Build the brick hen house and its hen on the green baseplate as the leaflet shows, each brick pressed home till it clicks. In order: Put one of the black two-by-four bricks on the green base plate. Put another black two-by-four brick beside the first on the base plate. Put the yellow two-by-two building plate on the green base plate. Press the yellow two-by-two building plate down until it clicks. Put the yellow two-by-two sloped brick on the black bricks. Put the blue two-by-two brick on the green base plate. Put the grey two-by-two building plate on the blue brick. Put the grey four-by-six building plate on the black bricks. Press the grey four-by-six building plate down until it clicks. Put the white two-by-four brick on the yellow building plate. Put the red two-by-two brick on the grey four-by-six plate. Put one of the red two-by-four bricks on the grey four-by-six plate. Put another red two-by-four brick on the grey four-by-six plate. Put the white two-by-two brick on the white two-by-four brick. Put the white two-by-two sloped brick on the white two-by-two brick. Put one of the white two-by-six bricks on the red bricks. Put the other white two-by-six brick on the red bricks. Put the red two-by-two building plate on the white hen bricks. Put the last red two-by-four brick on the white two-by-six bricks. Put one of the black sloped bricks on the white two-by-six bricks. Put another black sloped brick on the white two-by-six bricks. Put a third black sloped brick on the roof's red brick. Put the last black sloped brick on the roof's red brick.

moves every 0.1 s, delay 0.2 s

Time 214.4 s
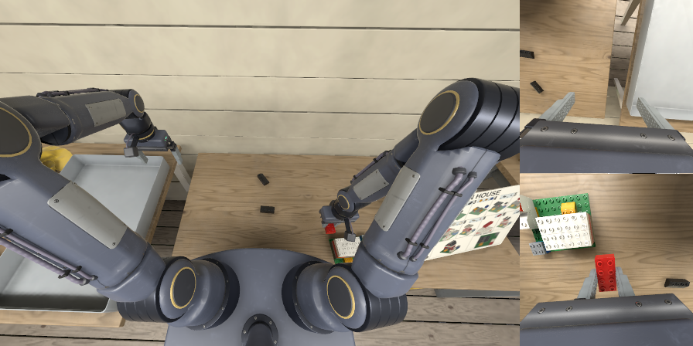C556 R566675310499600500400499495030e569540301 L416630355500600500400500504110e421532287

R536508469500500500500
R522513482
R510515492
R502510498500499499500
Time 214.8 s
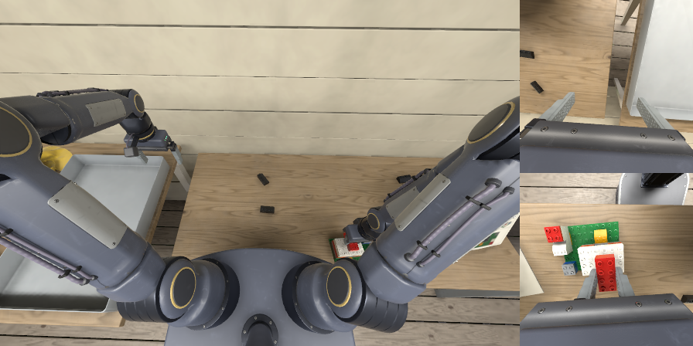C556 R583678295499600500400499494030e584541294 L416630355500600500400500504110e421532287

hold
hold
hold
hold
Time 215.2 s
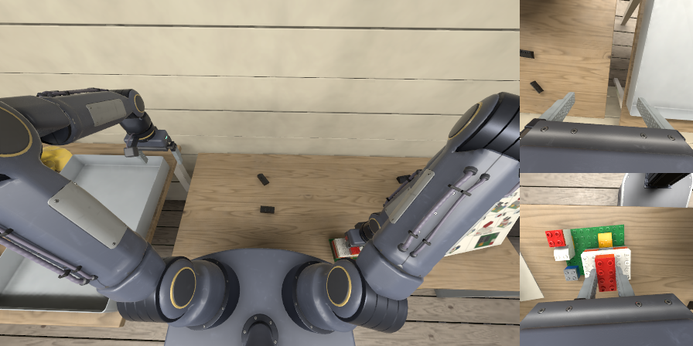C556 R583681295500600500400500493030e582544299 L416630355500600500400500504110e421532287

hold
R499500500
R499501500
hold
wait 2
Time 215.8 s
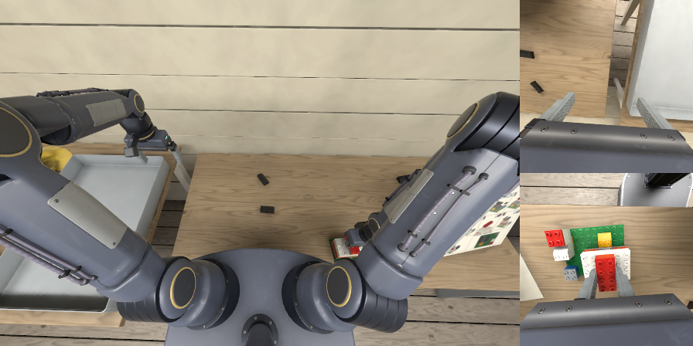C556 R583681295500600500400500494030e582544300 L416630355500600500400500504110e421532287

R500501499
R499503499
R500504500
R500504500
